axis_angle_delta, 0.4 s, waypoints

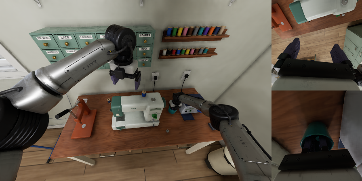R 583 -514 37, 0 0 -100, -28 -96 0, 16. L 543 -85 510, 2 -3 -100, -62 -78 1, 94. Base. Camera 237 -26 770, 67 -23 -71, -32 -95 0

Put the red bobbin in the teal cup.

right position: 0.0 -0.1 5.1
left position: 0.0 0.0 0.0
base: 0.0 0.0 0.0
